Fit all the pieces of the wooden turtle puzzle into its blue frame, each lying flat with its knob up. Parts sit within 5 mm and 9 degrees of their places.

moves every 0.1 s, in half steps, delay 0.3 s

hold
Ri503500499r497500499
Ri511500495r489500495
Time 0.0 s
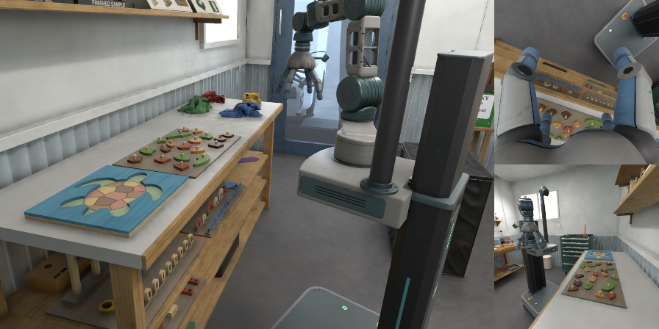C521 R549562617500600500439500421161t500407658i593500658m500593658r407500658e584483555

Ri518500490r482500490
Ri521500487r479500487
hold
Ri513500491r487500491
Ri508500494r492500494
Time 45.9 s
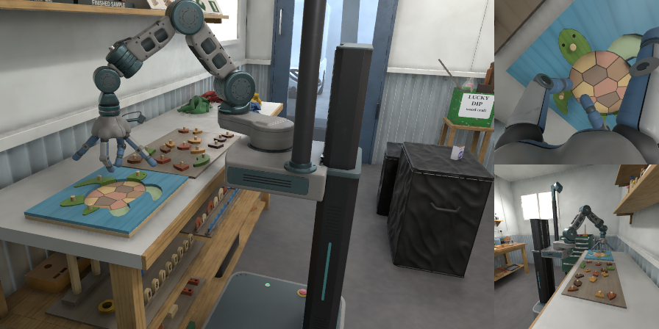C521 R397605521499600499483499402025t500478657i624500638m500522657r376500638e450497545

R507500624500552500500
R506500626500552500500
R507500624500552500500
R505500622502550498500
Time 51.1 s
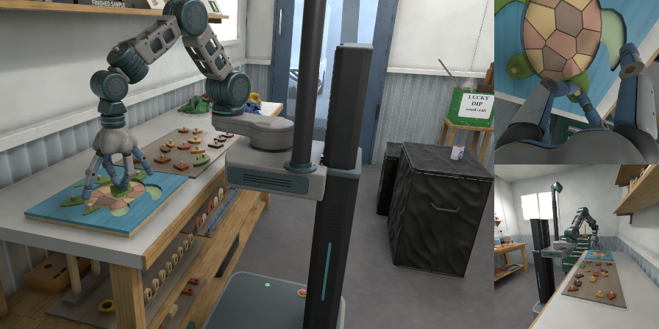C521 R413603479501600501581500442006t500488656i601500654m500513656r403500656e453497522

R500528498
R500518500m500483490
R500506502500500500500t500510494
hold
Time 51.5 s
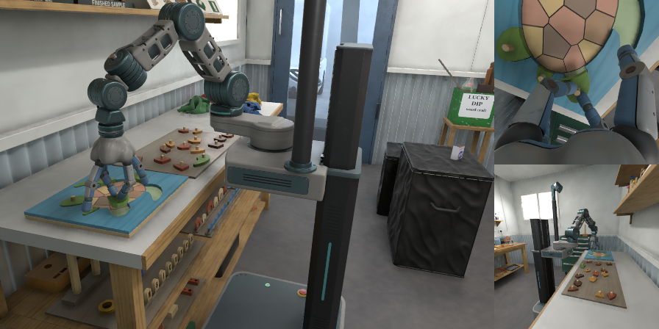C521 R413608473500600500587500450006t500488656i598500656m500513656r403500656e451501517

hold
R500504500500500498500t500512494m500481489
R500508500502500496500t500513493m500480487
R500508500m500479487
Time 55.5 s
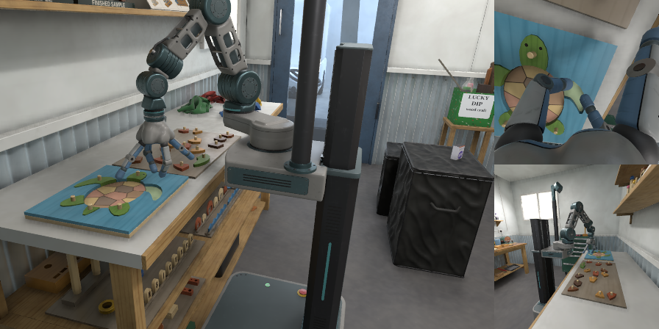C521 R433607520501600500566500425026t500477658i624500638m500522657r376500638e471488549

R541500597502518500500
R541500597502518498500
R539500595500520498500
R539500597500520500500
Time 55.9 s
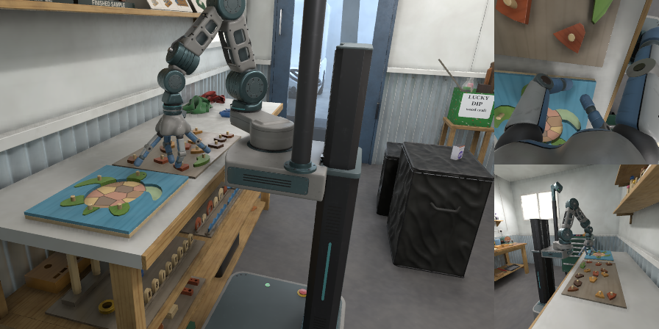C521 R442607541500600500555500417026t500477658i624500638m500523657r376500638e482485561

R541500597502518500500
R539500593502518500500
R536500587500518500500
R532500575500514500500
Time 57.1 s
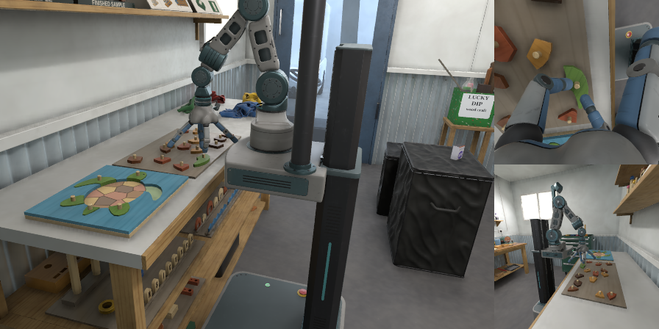C521 R459610581500600500530500405026t500477658i624500638m500523657r376500638e501486577

hold
R500514500t500506500m500495500
R500528500e478512503
R500524500t500506500m500495500e486514502
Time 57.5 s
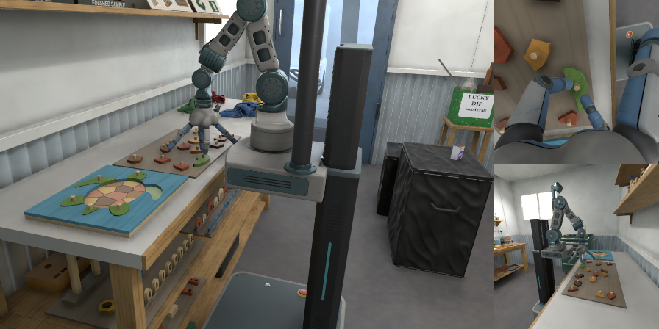C521 R459611581500600500530500405026t500477658i624500638m500523657r376500638e500487577

R500510498t500505500m500495500e498506500
Rt500502499m500499499e500504500
Rt500509496i498500501m500488494r501500501
Rt500501500i500500499m500497500r499500500
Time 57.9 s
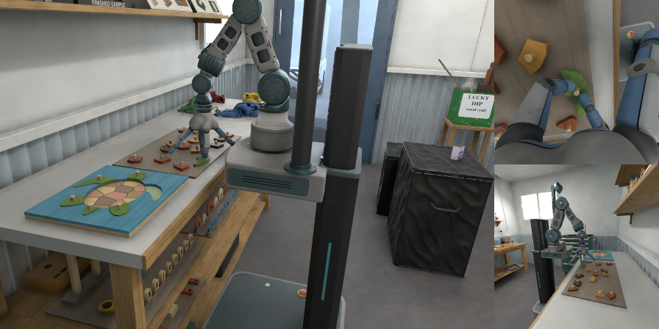C521 R459615581500600500530500405014t500484658i624500638m500517658r376500638e497489577

Rt500508496i498500501m500488494r501500501
R500488500t500516491i496500504m500476486r504500504
R500474500t500521486i495500504m500470479r507500506e534494493
R498464492500498500500t500518489i493500505m500474482r507500506e542496491
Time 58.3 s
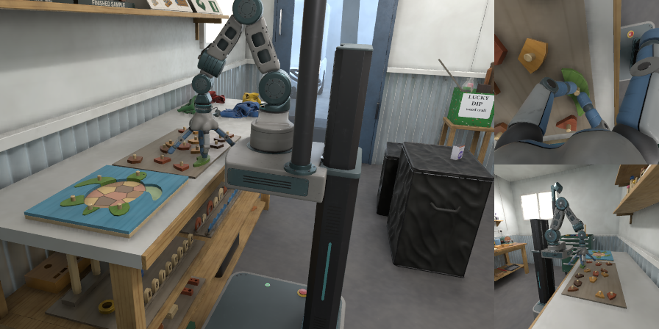C521 R459615581500600500530500405009t500487657i623500639m500514657r376500638e497489577

R495460482500496500500t500516491i493500505m500476484r507500505
R483466464500490500500t500515492i493500505r507500505
R474478443500486500500i494500504m500476485r507500505
R466486425500482500500i493500505m500477485r507500505
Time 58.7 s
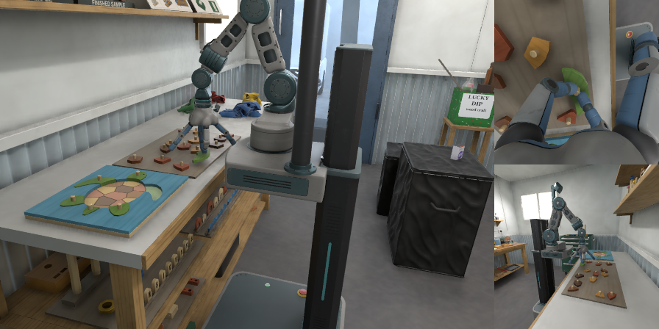C521 R459609580500600500531500405005t500489656i617500643m500513656r382500644e502488576

R462492413500478500500t500514492i493500504m500478486r507500505
R461498407500476500500t500513492i494500504m500479487r507500504
R461500407500476500500t500513493i494500504m500480488r507500504
R461500407498476500500i495500503
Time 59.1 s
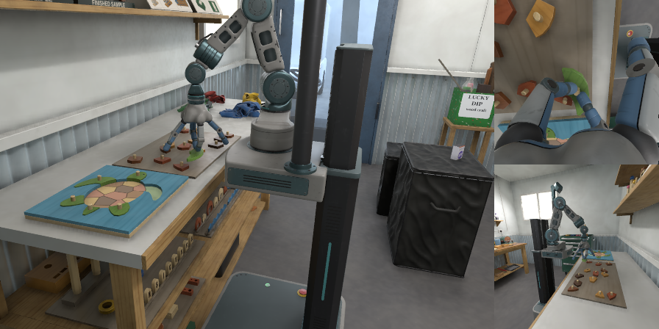C521 R453605566500600500542500409006t500488656i610500649m500513656r390500649e502487573

R461500407498476500500t500512493i494500503r505500503
R461500407500476500500i494500503r504500502
R461500407500476500500i495500503m500481488
R461500407498476500500
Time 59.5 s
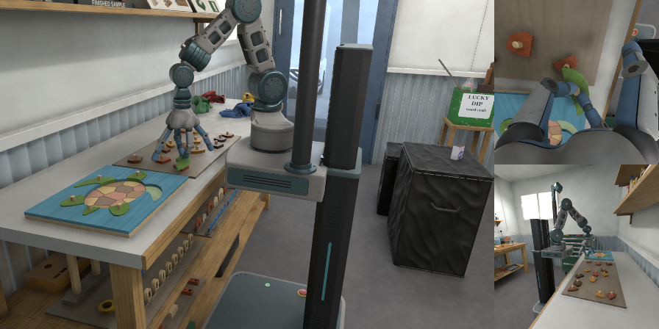C521 R443605544500600500559500419006t500488656i602500653m500513656r398500654e489488564

R463500409498476500500m500480488r502500501
R464500413500478502500t500513493
R466500421500480502500e467522457
R472502437498484500500e469520465
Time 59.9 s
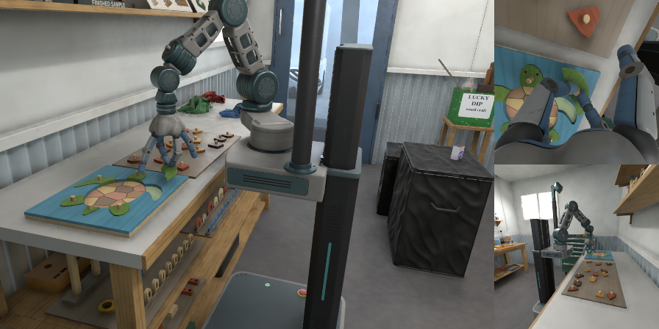C521 R436605526501600500571500430006t500488656i598500656m500513656r401500655e481490557

R481506455498488500500e475514473
R487512472
R494516486500496502500
R498520496
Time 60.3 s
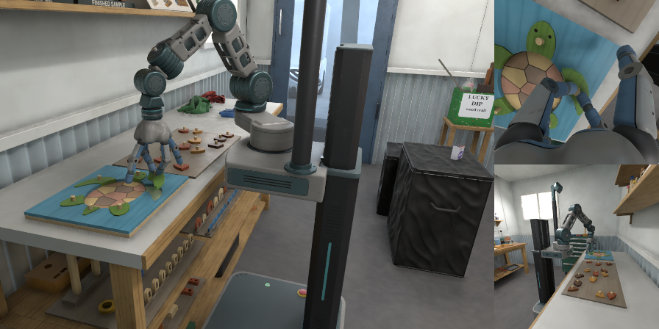C521 R429605511500600500580500440006t500488656i597500656m500513656r402500656e472495548

R500520498
R500514500
hold
hold
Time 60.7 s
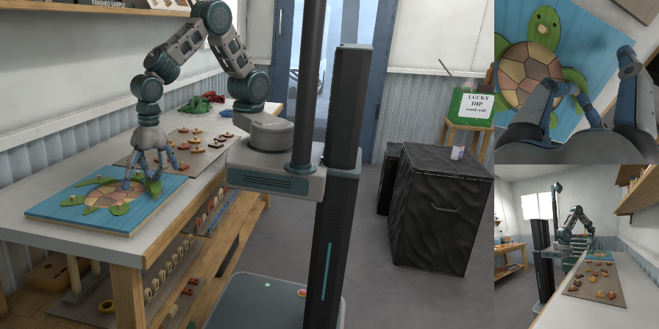C521 R428609508500600500582500443006t500488656i597500656m500513656r402500656e469497544

hold
R500500500498496500500
R500502500498490500500
R500504500
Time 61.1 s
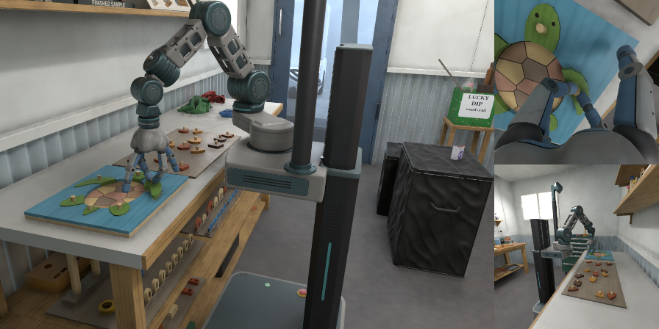C521 R428610508500600500582500442006t500488656i597500656m500513656r402500656e468497543

R500506500
R500508500
R500510500
R500512500
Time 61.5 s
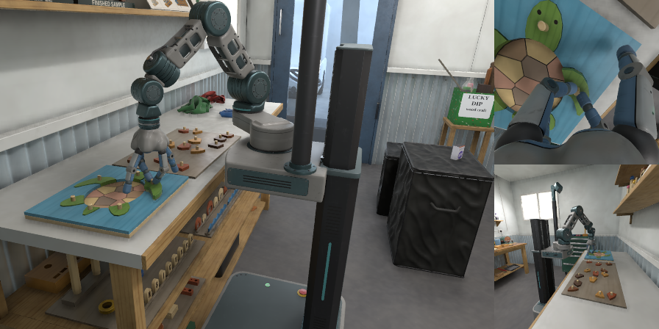C521 R428611508500600499584500446006t500488656i597500656m500513656r402500656e468497543

R500512500500502500500
R502510500
R502508500
hold
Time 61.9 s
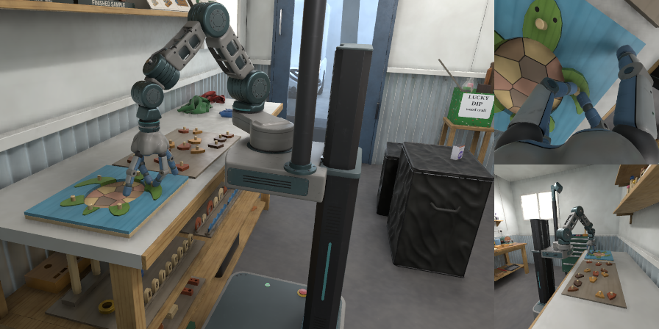C521 R428613507500600499584500446006t500488656i597500656m500513656r402500656e467498542

hold
Rt500509495m500485491
Rt500503498m500495497
Rt500499500m500501500
Rt500497500m500503500
Rt500495500m500505500
Rt500491500i513500493m500508500r487500493
Rt500492501i517500490m500506501r485500491
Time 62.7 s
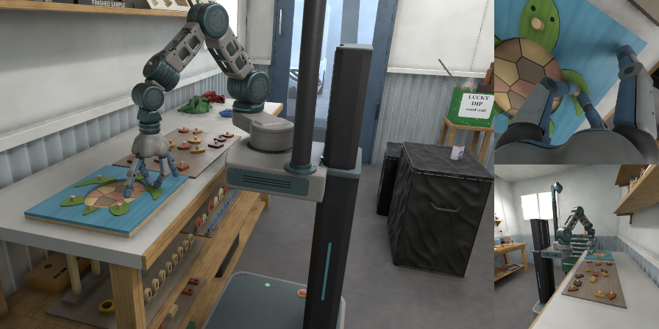C521 R428614507500600499584500445009t500487656i597500656m500514656r402500656e467499542

Rt500495501i517500490r485500491
R500498500i514500490r487500491
R500486500i511500491r487500490
R500474502
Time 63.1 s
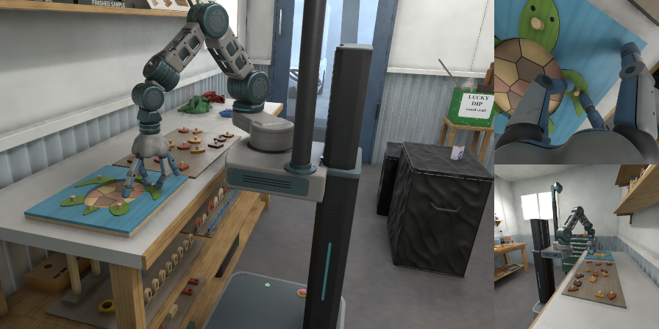C521 R428614507500600499584500445023t500479657i606500652m500521656r394500652e467499542

R500472510500504500500i505500495m500501500r494500494
R501476520500506500500
R503482542500510500500i502500498
R506488564500514500500r499500499
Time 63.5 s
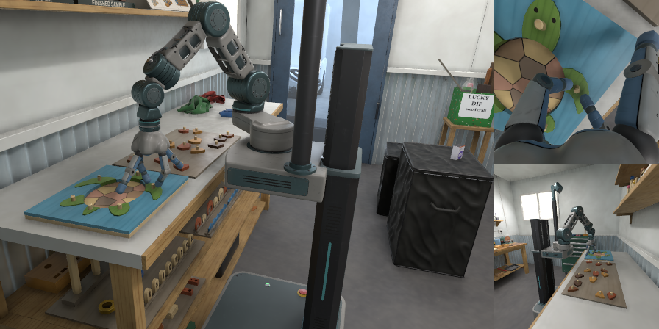C521 R428612508500600499584500445026t500477657i621500641m500522657r379500641e468497543

R508492586500520500500
R507496600500522500500
R507498604500524500500
R507500606500524500500e529496549
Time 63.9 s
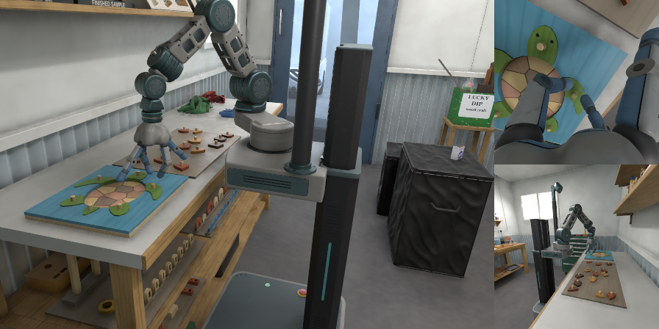C521 R429608516499600499579500439026t500477657i624500639m500523657r377500639e472494549

R507500604502524500500e531496545
R509500606502524500500e525498543
R507500606500524498500e523496545
R507500604500526498500
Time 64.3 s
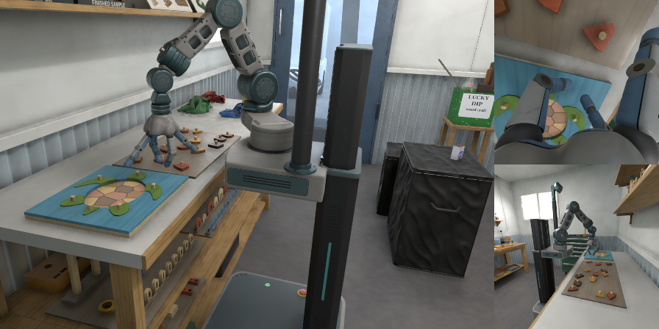C521 R430607538499600499568500426026t500477657i624500638m500523657r376500638e478492560

R509500604502526500500
R509500604502524500500
R507500606500524500500
R507500606500524500500
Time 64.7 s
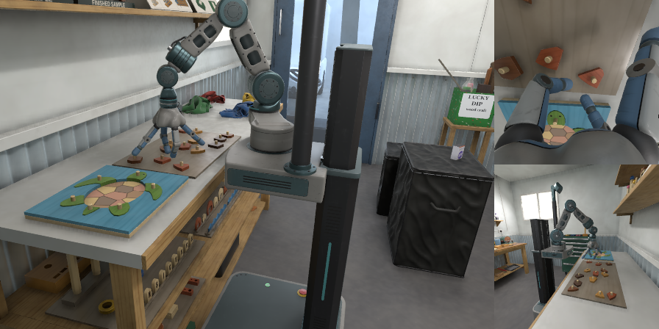C521 R432607564500600499551499414026t500477657i624500638m500523657r376500638e484491572

R507500604502524500500
R507500604502524500500
R507500604502524500500
R509500606500524500500e505520546
